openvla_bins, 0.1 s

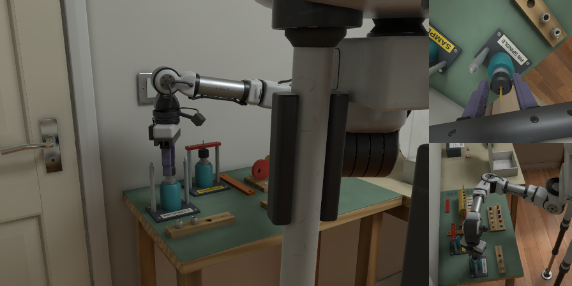R -117 65 965, 1 97 26, -8 26 -96, 40. Base. Camera 420, -1 -97 -25

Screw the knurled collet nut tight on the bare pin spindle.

128 128 128 128 128 128 0 128 128 128
